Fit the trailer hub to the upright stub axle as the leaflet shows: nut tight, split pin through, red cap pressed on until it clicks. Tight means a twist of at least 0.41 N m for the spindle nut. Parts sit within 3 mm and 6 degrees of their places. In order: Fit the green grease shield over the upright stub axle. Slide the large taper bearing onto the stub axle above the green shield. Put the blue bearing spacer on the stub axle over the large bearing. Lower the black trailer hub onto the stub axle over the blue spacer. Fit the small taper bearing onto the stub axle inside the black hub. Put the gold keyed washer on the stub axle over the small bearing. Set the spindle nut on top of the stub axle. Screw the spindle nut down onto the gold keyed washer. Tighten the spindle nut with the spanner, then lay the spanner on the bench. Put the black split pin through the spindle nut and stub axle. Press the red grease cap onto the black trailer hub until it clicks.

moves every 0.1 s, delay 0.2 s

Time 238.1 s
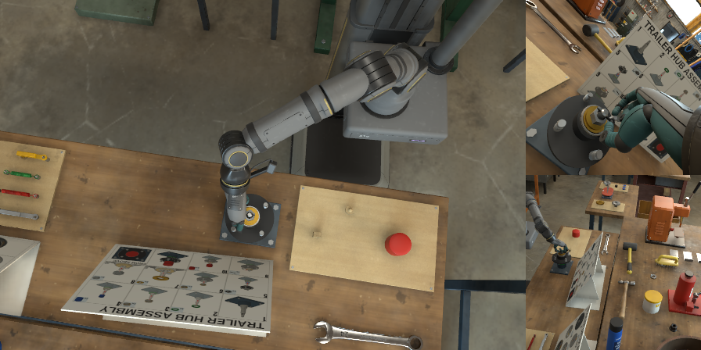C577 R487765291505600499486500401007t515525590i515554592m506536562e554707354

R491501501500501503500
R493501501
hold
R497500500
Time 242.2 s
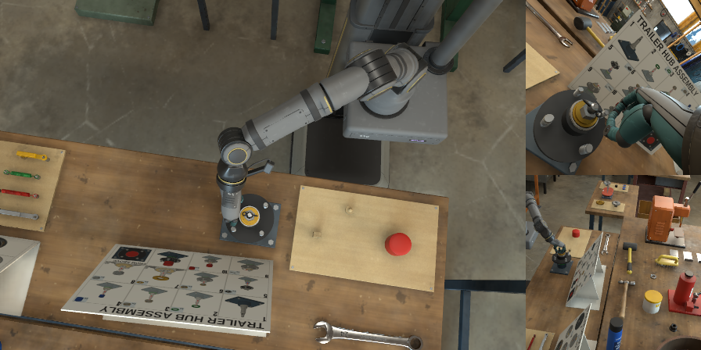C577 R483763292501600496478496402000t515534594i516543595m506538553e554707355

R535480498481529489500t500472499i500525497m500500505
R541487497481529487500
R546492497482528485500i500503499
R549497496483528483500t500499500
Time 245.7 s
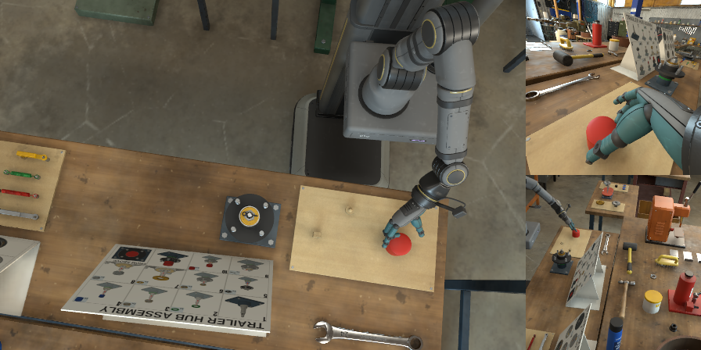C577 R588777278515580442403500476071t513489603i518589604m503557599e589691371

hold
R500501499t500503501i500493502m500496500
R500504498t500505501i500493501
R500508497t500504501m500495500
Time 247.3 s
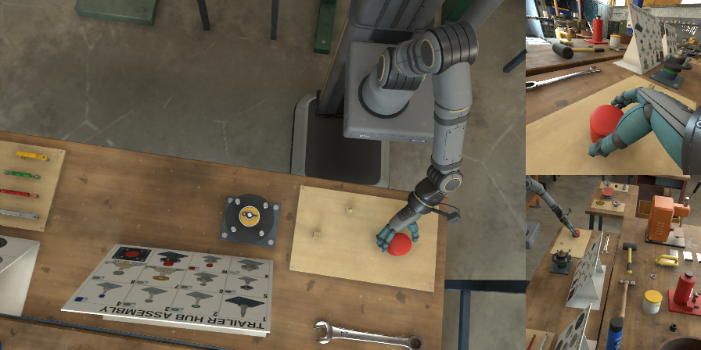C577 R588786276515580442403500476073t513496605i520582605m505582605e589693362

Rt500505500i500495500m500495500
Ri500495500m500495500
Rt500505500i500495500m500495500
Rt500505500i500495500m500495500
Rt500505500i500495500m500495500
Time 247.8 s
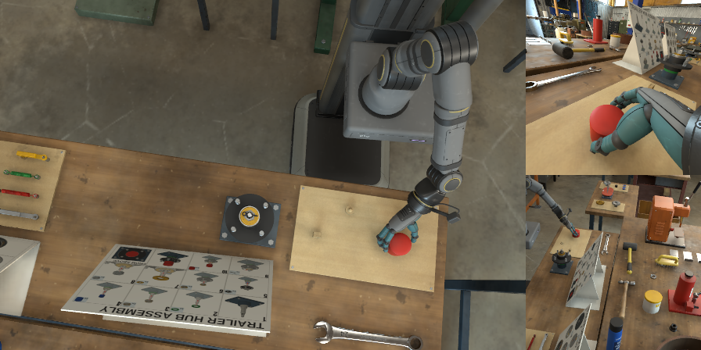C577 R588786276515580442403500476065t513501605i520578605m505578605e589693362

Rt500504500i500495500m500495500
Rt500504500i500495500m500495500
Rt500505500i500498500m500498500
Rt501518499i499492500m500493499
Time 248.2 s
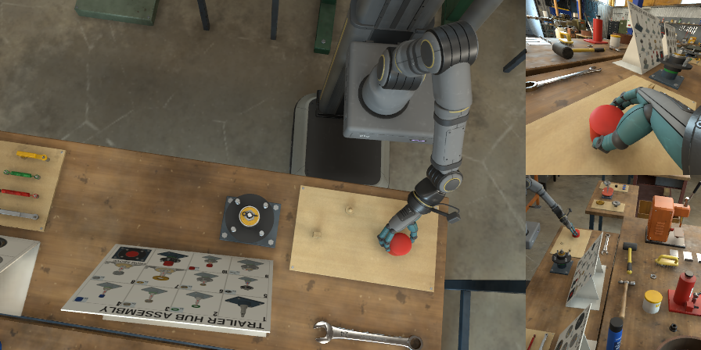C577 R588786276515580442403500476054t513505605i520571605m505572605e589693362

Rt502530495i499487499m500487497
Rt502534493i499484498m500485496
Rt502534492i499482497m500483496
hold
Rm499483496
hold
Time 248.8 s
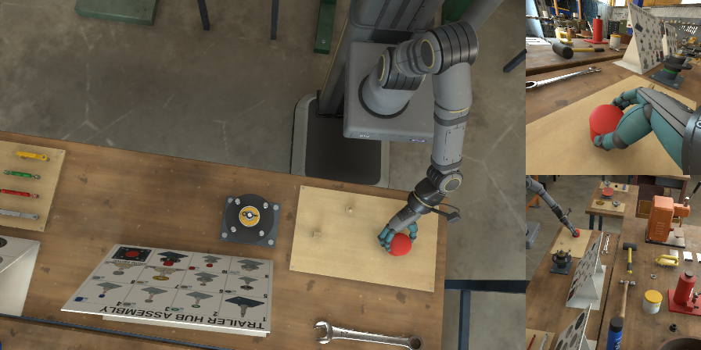C577 R588786276515580442403500476050t513508605i521571605m506571605e589693362

hold
R497493500
R494486501
R484477502
R473470504500501500500
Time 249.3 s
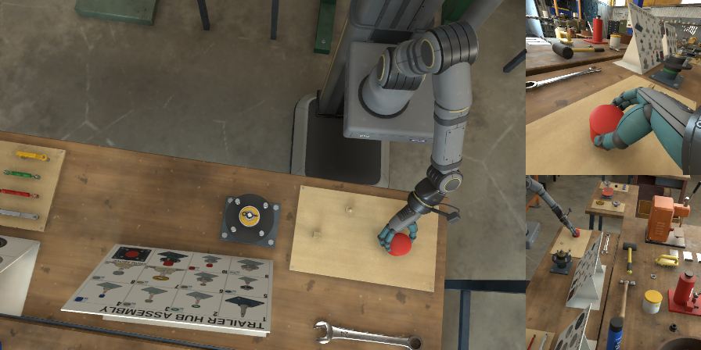C577 R588786276515580442403500476050t513508605i521571605m505571605e589693363

R459465506500506500500
R448463508500511500500
R440464509500515500500
R436467510500517500500
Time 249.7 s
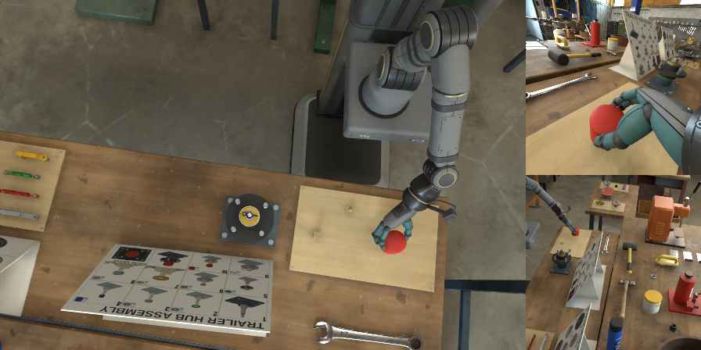C577 R581778277514580442403500477050t512508605i521571605m505571605e589691371

R434470511500517500500
R433472511500517500500
R432473511500517500500
R431475511500518500500
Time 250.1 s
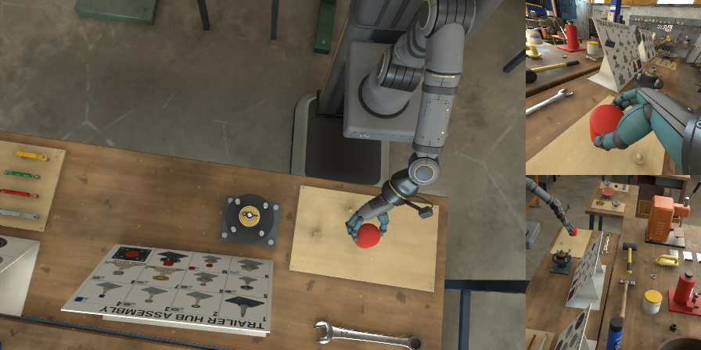C577 R561767280504580440400500494050t512508605i521571605m505571605e588690379

R430477511500518501500
R430478511500517501500t504533492i498482498
R430479510500517501500
R430480511500517500500
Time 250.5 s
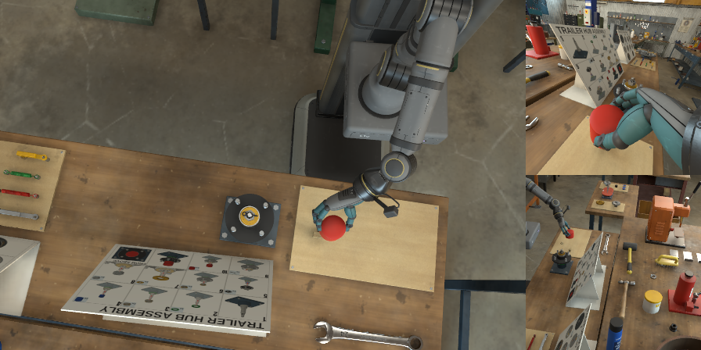C577 R538758284492580440401500514050t512508605i521571605m505571605e587690380

R429483511500518500500
R431485511500517500500
R438488509500515501500
R448492508500512501500
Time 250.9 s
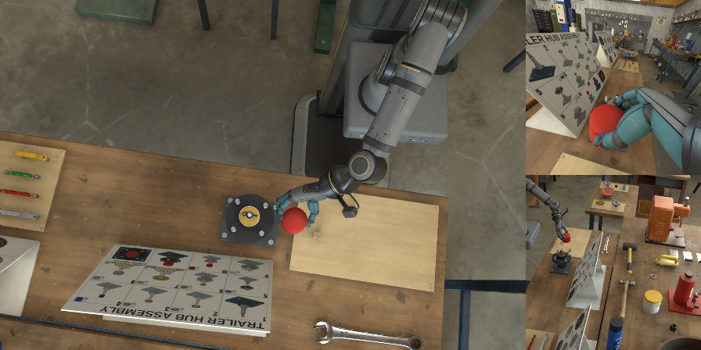C577 R515752288481580443405501532050t514508605i520571605m505571605e583691374

R460496506500510501500
R471500504500507501500
R481502503500505500500
R490504501
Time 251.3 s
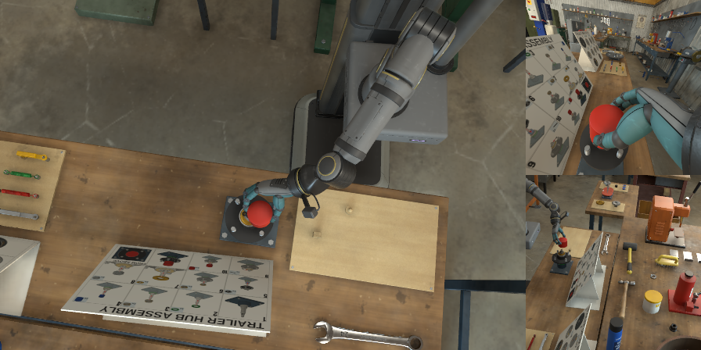C577 R497749291473580447411500546050t514508605i520571605m505571605e578692367

hold
hold
R499500500
Rt501533491
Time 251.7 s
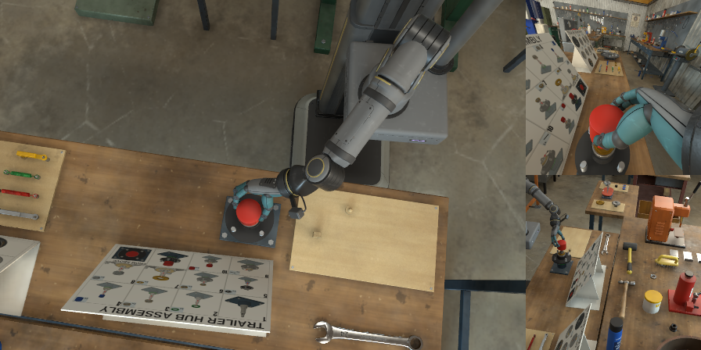C577 R492750292470580448413500550050t514508605i520571605m505571605e576693365

hold
hold
R500501500
R500504500501501500500
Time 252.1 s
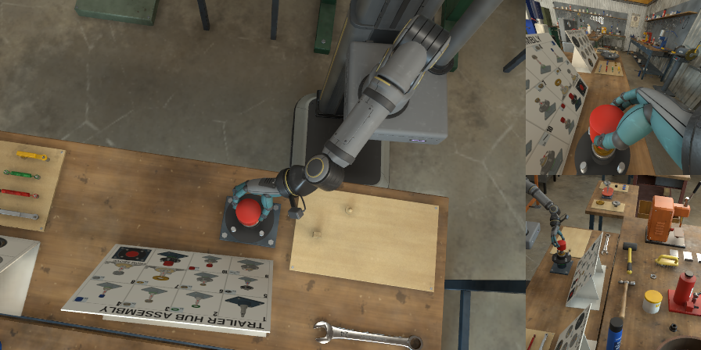C577 R492750292470580448413500550050t513508604i520571605m505571605e576693365

R500509499
R500514499
R500518499
R500521500
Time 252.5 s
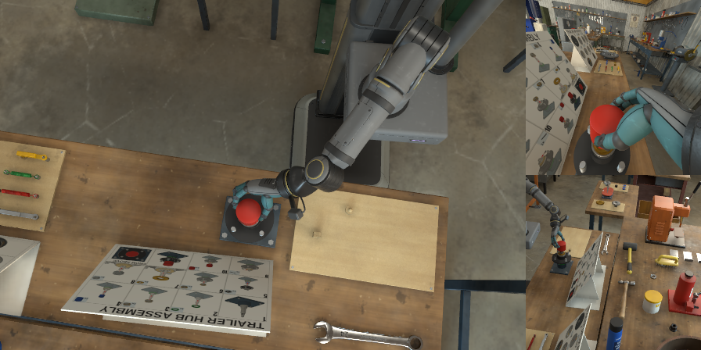C577 R492752292470581449414500550050t513508604i520571605m505571605e576694364

R500521500
R500518500
R500514500
R500512500
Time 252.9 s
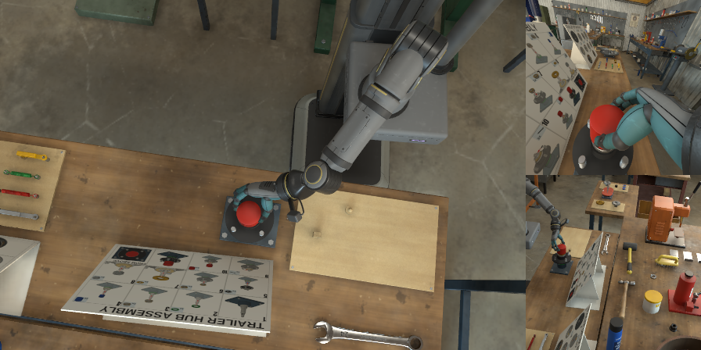C577 R492758292470581449414500550050t513508604i520571605m505571605e575694362

R500510500
R500510500
R500508500
R500509500
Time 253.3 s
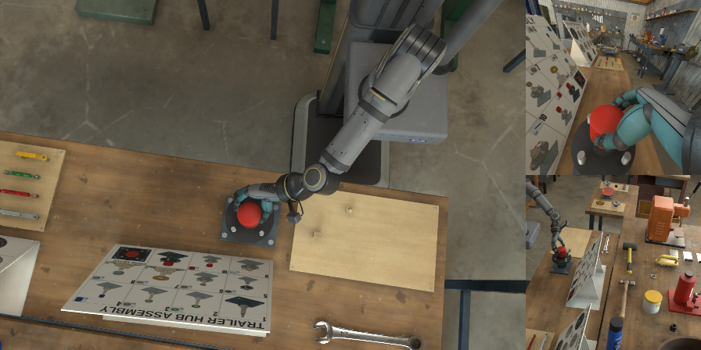C577 R492762292470581449414500550050t513508604i520571605m505571605e574695361

R500510499
R500510499
hold
R499509499
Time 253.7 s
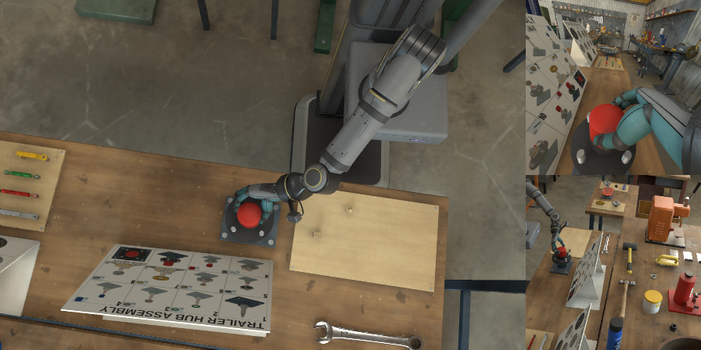C577 R492763292469580448414499550050t514508604i521571605m505571605e574695361

R499509499501500499500
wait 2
R499505499
R499501499
R499499498
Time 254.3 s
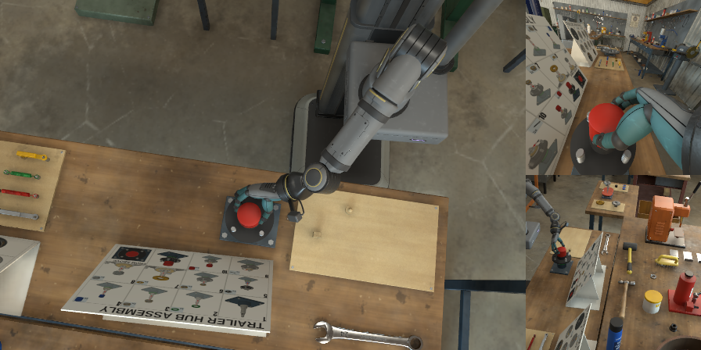C577 R492763292469580448413499550050t515508604i521571605m505570605e574695361

R499497499
R499496499
R499496499
Rt502533492
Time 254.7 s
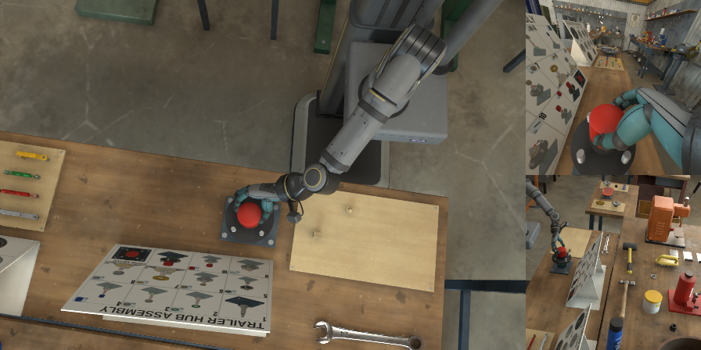C577 R492763292470580449413500550050t514508604i520571605m505570605e574695361

hold
R500497500
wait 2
Rt502517498i499491499m501491498
Rt501500500i500499500m500499500
Rt500499500i500501500m500501500
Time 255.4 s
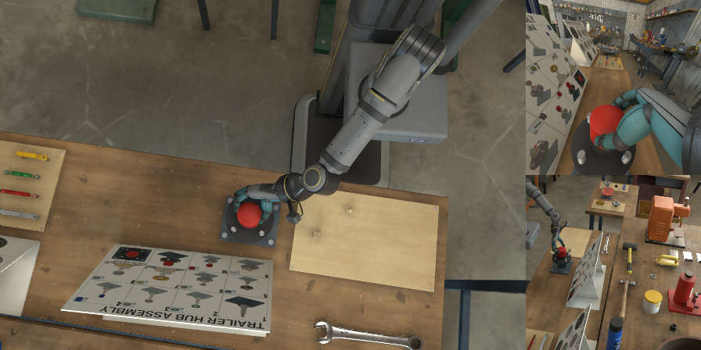C577 R492762292470581449414500550050t512508604i520571605m504571605e574695361

Rt500499500i500502500m500502500
Rt500499500i500502500m500502500
Rt501498500i500503500m500503500
Rt501492500i500508500m500508500
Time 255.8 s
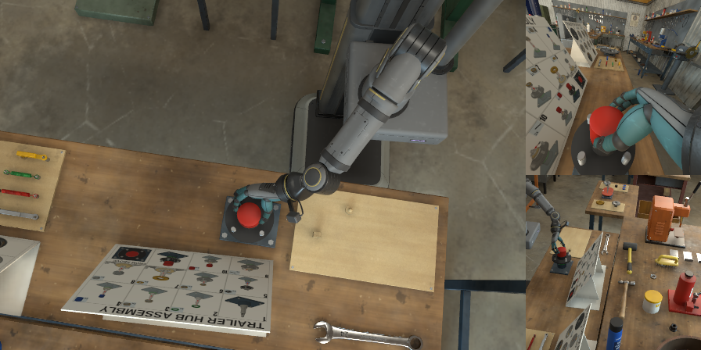C577 R492762292470580449414500550055t512505604i520573605m504573605e574695361

Rt500489500i500511500m501512500
Rt500492500i500508500m501508500
Rt500497500i500502500m501502500
R500496500t500497500i500503500m501503500
R502488501t500495499i500505499m500506500
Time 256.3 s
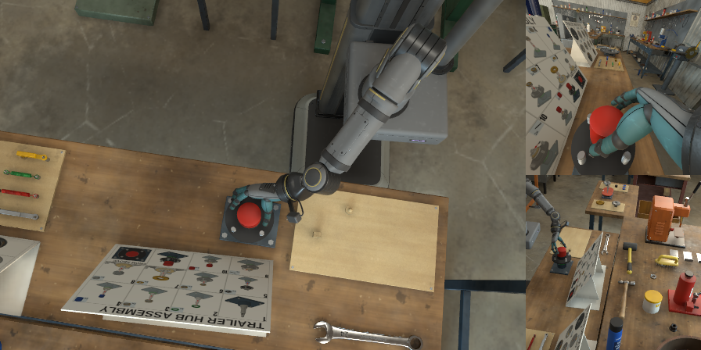C577 R492762292470581449414500550076t513495604i520584605m505584605e574695361

R506476504t500495499m500506500
R512465508
R519458512
R524456515
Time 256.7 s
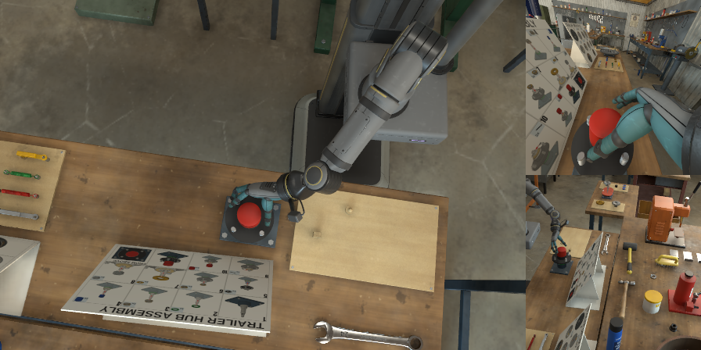C577 R493759292470581449414500550081t513491604i520589604m505589605e575694363

R526460516
R523467515
R519475513
R515482510
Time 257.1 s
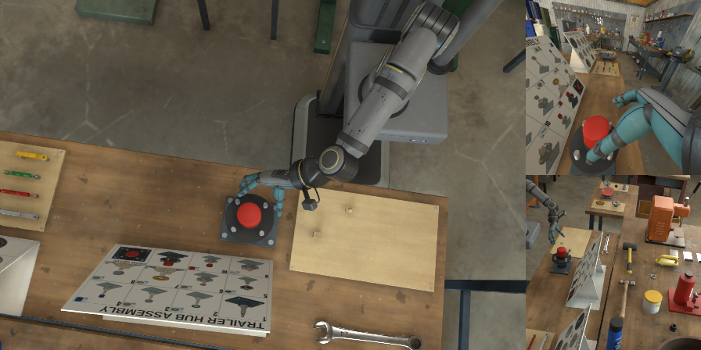C577 R500745297470580449414500550081t513489603i520589604m505590605e581691372

R511487507
R507491504
hold
hold
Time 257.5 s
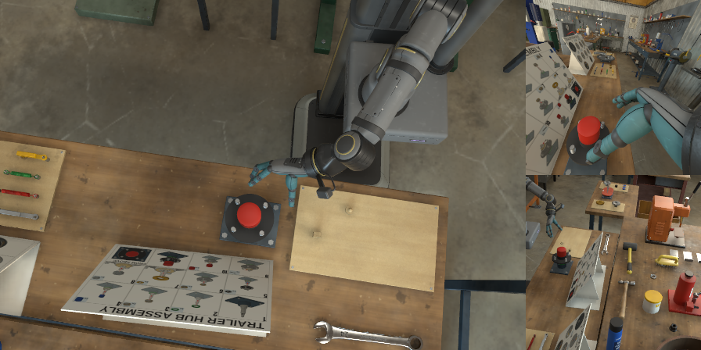C577 R505738300470580449414500550081t513489603i520589604m505590605e584690379

hold
hold
hold
hold
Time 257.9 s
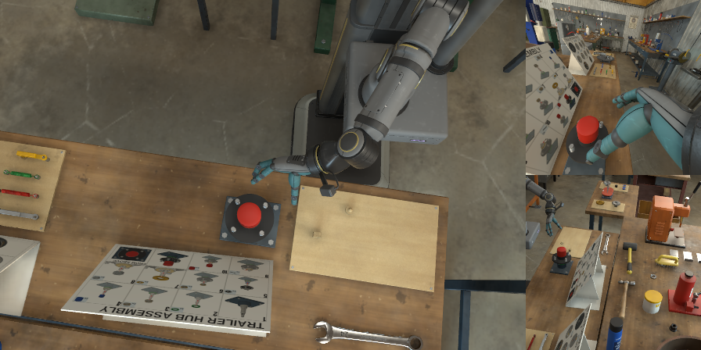C577 R506737301470581449414500550081t513489603i520589604m505590605e585690380

hold
hold
hold
hold
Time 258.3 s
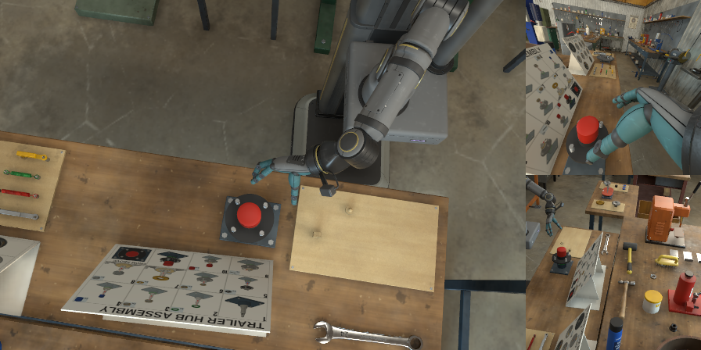C577 R506737301470581449414500550081t513489603i520589604m505590605e585690380

hold
hold
hold
hold
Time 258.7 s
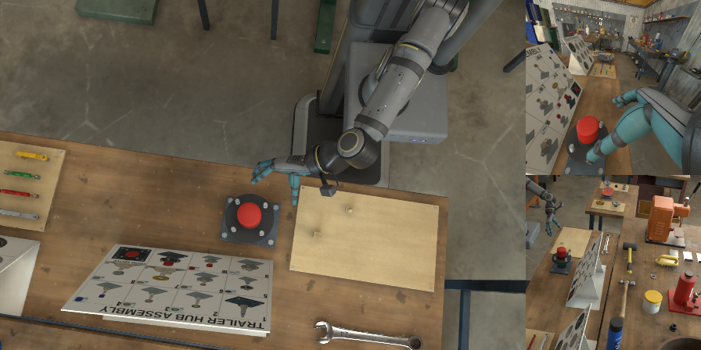C577 R506737301470581449414500550081t513489603i520589604m505590605e585690380

done
